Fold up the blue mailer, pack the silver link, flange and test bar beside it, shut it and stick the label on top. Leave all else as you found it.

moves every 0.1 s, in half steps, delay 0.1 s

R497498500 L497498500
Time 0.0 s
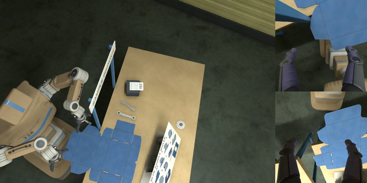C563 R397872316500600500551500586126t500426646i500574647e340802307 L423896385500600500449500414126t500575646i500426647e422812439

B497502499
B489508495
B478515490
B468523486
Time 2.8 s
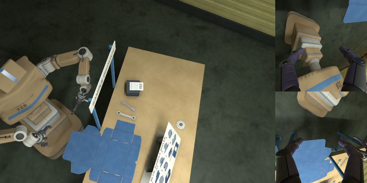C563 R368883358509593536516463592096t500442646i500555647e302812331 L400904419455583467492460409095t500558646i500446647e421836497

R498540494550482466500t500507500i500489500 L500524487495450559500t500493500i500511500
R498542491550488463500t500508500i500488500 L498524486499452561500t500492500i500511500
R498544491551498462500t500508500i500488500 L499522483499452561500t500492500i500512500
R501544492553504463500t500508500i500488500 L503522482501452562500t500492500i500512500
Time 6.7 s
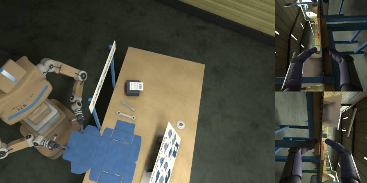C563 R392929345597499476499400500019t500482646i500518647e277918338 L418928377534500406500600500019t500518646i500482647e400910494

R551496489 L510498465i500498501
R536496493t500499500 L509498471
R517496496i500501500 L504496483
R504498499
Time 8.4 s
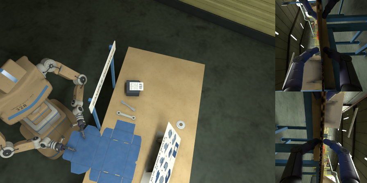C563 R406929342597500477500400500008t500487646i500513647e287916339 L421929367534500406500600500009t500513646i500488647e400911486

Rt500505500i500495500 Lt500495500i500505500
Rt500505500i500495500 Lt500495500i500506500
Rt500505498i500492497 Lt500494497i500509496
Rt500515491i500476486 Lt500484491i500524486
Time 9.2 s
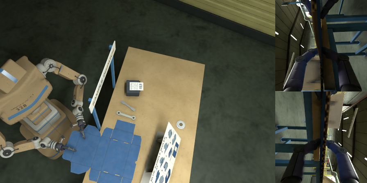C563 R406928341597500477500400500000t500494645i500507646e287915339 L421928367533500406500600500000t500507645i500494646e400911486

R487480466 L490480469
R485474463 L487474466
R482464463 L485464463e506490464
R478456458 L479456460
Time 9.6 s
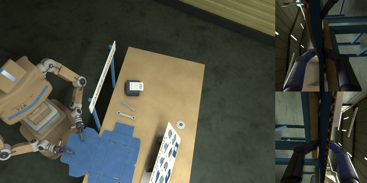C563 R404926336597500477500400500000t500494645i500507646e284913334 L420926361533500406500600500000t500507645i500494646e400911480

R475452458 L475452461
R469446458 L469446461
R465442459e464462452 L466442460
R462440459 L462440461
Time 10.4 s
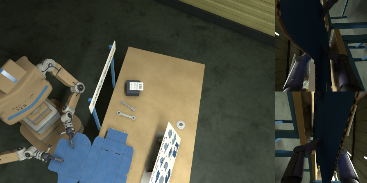C563 R391904318597500476500400500000t500495644i500507646e269900317 L406904343534500406500600500000t500506645i500494646e399908464

R457446468 L457448471
R467456476 L468458477
R481476490 L488480489
L503494497
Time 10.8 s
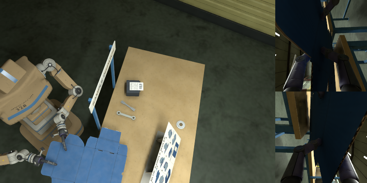C563 R384895311597500476500400500000t500495644i500507646e261892312 L397894337533500406500600500000t500506644i500493646e396905455

Lt500476485i500539471
R494494505
R490486506497500497500t500524485i500461470 L503492503499500496500
R482470513495500491500 L496476508496500493500
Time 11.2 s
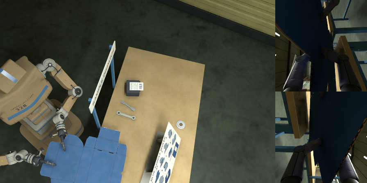C563 R383894311597500477500400500000t500495644i500507646e260892311 L397893337533500406500600500000t500506644i500493646e396905454

R478460514492500488500 L489464509492500488500
R478456508490500485500 L488462505493498485500
R479458500491500484500 L487462498491498484500
R481460493490500482500 L488464492490500482500
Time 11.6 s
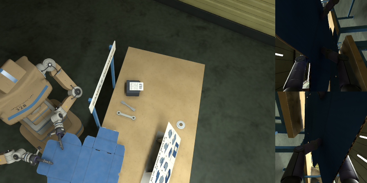C563 R380887312597492477492400505000t500495645i500507646e258891312 L394886337533493406508600496000t500506644i500493646e396905453

R482460491490500482500 L488464489490500482500
R484460490490500482500 L489466491490500485500
R486466493491500484500 L491472492491500487500
Lt500476486i500540470
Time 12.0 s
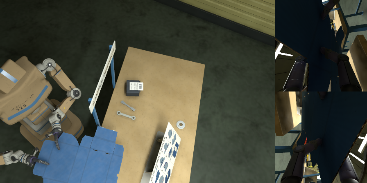C563 R376879309595480478482402510000t500494644i500507646e255891312 L391878335532483407519598489000t500505644i500493646e395903449

L501496502
hold
R497494503
R498492507 L502498506
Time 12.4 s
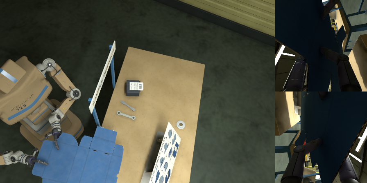C563 R376878309595478478480403511000t500495644i500507646e255891312 L391877335531482407521597488000t500505644i500493647e394903448

R499486514 L503496513e511494507
R498482520 L504492520
R498478523 L504488520
R497476518e506492495 L500482518i500541469
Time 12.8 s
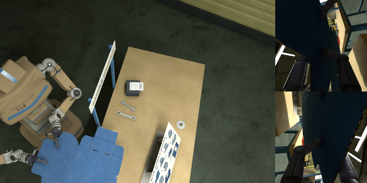C563 R376876311595478478480403512000t500495644i500507646e255891312 L391876337531482407521597488000t500506645i500493646e396902450

R496470511 L496474514
R492468506 L494470508
R491464505 L491468505
R493472504t500523486i500460469 L493476504
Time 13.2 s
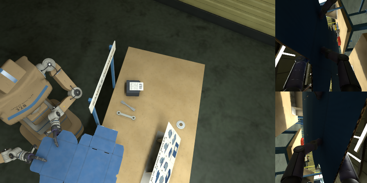C563 R375872313595477478479403512000t500495644i500507646e255889311 L390872339531482407521597488000t500506645i500493646e397901450

R495482504 L497486505
hold
hold
hold
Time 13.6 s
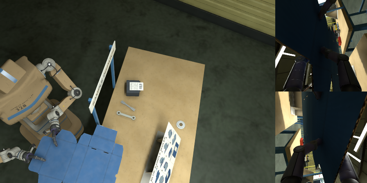C563 R374868313595477478480403512000t500495644i500507646e255887310 L389869339531482407521597488000t500506645i500493646e397900449

B497499500
B488494500
B475486500
B463479500
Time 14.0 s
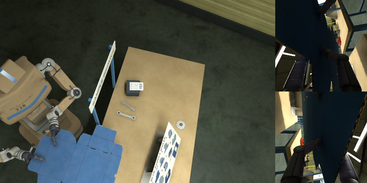C563 R372868314595478478480403512000t500495644i500507646e252887310 L387870339531482407521597488000t500506645i500493646e395900449

B454474500
L497498503 B448471500
B446470500
B448471499
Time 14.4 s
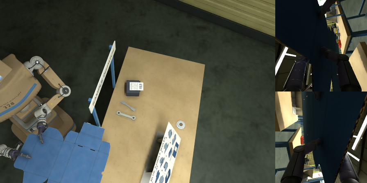C563 R348868318595477478479403512000t500495644i500507646e232887314 L363869343531481407521597488000t500506645i500493646e374900453

B454475499
B461479500
Lt500476486i500541468 B474485500
B486492500
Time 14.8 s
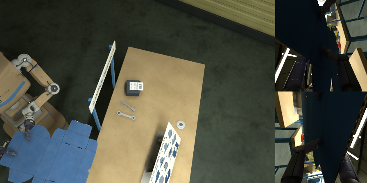C563 R328868321595477478479403512000t500495644i500507646e211887317 L343869346531481407521597488000t500506645i500493646e353900456

B489498500
B480502500
Rt500523487i500459468 B465503500
B454504500
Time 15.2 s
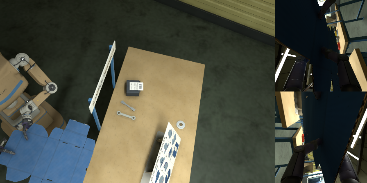C563 R323869325595478478480403512000t500495644i500507646e204887321 L338870350531482407521597488000t500506645i500493646e346900460

B448504500
B448504500
B457504500
B469503500
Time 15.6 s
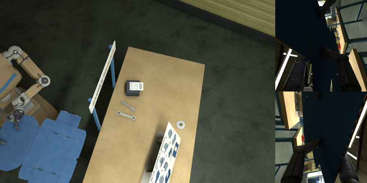C563 R307868338595477478479403512000t500495645i500507646e188887334 L323869363531481407521597488000t500506645i500493646e331901473

B485502500
B495503500
B497506500
B495511500
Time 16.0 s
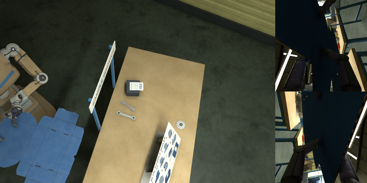C563 R303869343595478478480403512000t500495645i500507646e183887341 L318870369531482407521597488000t500506645i500493646e325900479

Lt500477487i500541467 B493517500
B490522500
B487526500
B485531500
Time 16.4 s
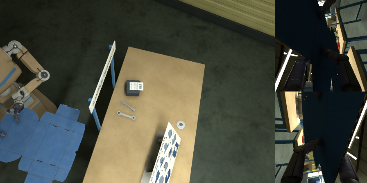C563 R304868352595477478480403512000t500495645i500507646e185887348 L320870378531482407521597488000t500506645i500493646e327901487

B483536500
B481541500
B478545500
B477547500
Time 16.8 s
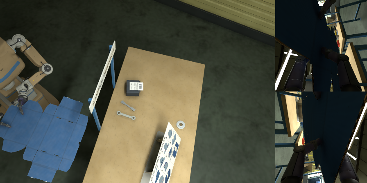C563 R308868367595477478479403512000t500495645i500507646e188887364 L323870392531482407521597488000t500506645i500493646e331901502

B475551500
B473555499
Rt500523487i500459467 B471559499
B471560500
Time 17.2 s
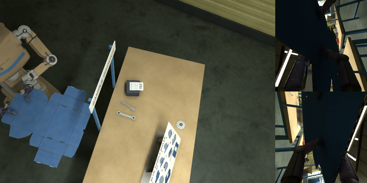C563 R313868393595477478479403512000t500495645i500507646e193887387 L328870418531482407521597488000t500506645i500493646e336901525

B469563500
B468565500
B468566499
B468567499
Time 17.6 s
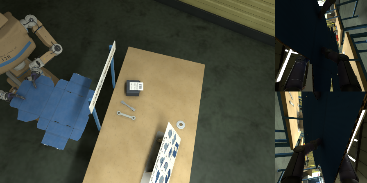C563 R320868422595477478479403512000t500494645i500507646e199887415 L335870447531482407521597488000t500506645i500493646e342900554

B467568500
B466569500
B466570500
Li500542466 B466570499
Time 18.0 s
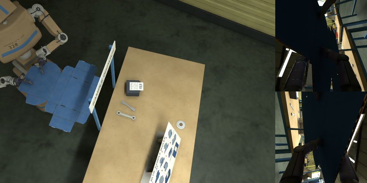C563 R326868453595477477479403512000t500494645i500507646e206887446 L342869478531481407521597488000t500506645i500493646e349900585

B466570499
B468566500
B468566500
B468566500
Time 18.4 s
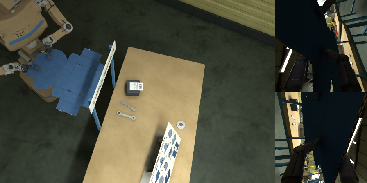C563 R333868480595477477479403512000t500494645i500507646e213887477 L348870505531482407521597488000t500506645i500493646e356900615

B469562500
B470562499
B473557499
B474554500
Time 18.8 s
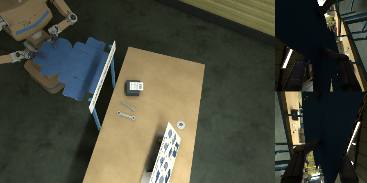C563 R339868510595477477479403512000t500494645i500507646e219887507 L354869535531481407521597488000t500506645i500493646e363900644

B474552500
B476548500
Rt500522488i500459466 B479543500
B481539500
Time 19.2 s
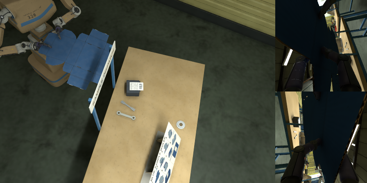C563 R345868536595477477479403512000t500494645i500507646e225887530 L360869561531481407521597487000t500506645i500493646e368900668

B483536499
B485531499
B487526500
B490521500
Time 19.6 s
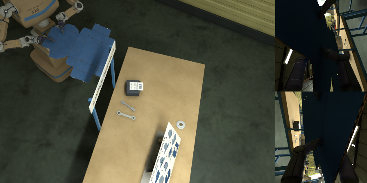C563 R348868551595477477480403512000t500494645i500507646e228887547 L364870576530482407521597488000t500506645i500493646e372900684

B492516500
B495511500
B497506500
B499506500
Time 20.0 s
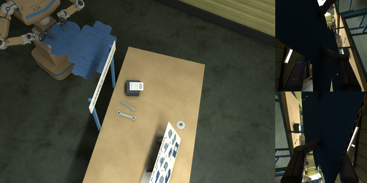C563 R350868557595477477480403512000t500494645i500507646e230887554 L365870582530482407521597488000t500506645i500493646e374900692

B499515500
B500529500
B500543501
B499552501
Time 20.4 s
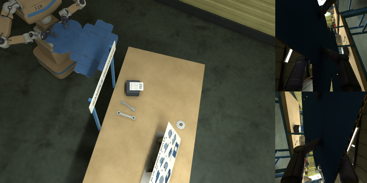C563 R355868564595477477479403512000t500494645i500507646e235887560 L370870589531482407521597488000t500506645i500493646e378901698

B499558501
B499557501
B499551501
B499541500
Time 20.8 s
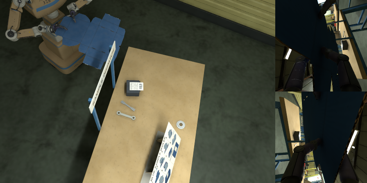C563 R368868581595477477480403512000t500494645i500507646e249887578 L384870606531481407521597488000t500506645i500493646e392901716

B500527500
B500512500
hold
hold
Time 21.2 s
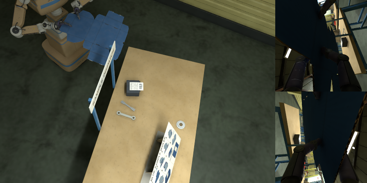C563 R376868590595477477480403512000t500494645i500507646e256887587 L392870616531481407521597488000t500506645i500493646e399900725

hold
hold
Ri500458465 B501500500
R500496503500500500500 B504502500
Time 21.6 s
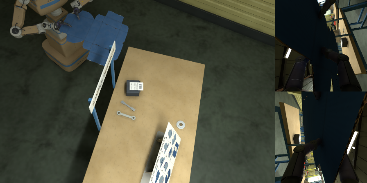C563 R375868590595477477479403512000t500494645i500507646e256887587 L391870615531482407521597488000t500506645i500493646e399900725

B510504499
B517507499
B524509499
B531512498
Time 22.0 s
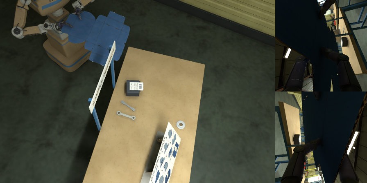C563 R381868588595478477480403512000t500494645i500507646e260887586 L396870613531482407521597488000t500506645i500493646e403900724

B537514498
B540516498
Lt500477488i500542465 B543518498
L498496504 B545519498
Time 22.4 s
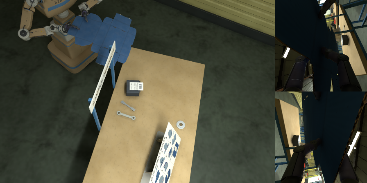C563 R396868583595478477480403512000t500494645i500507646e274887581 L412870608530482406521597488000t500506645i500493646e418900719

B547519498
B547518497
B546518497
B544517498
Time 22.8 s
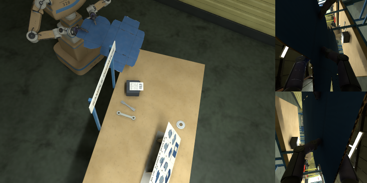C563 R415868576594478476480403512000t500494645i500507646e293887576 L431870601529482406521597488000t500506645i500493646e438900712

B539516498
B534514498
R497496505499500498500 B529512499
B523509499
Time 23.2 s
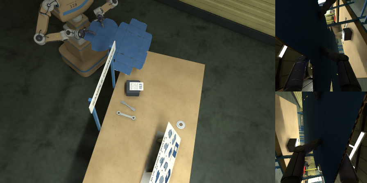C563 R431868570594478475480403512000t500494645i500507646e309887571 L446870595529482406521597487000t500506645i500493646e455900706

B516506499
B509503500
B504501500
B504501500
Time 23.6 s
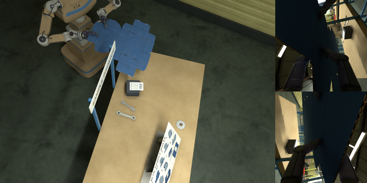C563 R436868568594477475480403512000t500494645i500507646e316887568 L452869593529482406521597487000t500506645i500493646e462900703

B509501500
B514501499
B520502499
B525503499
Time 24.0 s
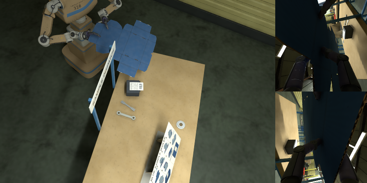C563 R440868566594477475480403512000t500494645i500507646e320887566 L456870590529482406521597487000t500506645i500493646e466900701

B529503499
R500496503 B532503499
B537504500
B541504500
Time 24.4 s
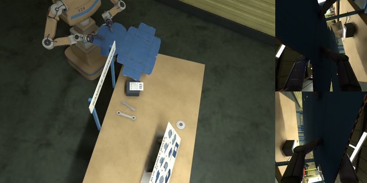C563 R450868558594477475480403512000t500494645i500507646e329887560 L466869583528482406521597487000t500506645i500493646e475900694

B543504499
B546505499
B548505499
B549505499
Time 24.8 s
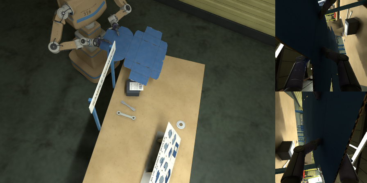C563 R465868548594477475480403512000t500494645i500507646e343887550 L481869573528482406521597487000t500506645i500493646e490900684

Rt500521489i500458464 B549505498
B549505498
B550505499
B548505499
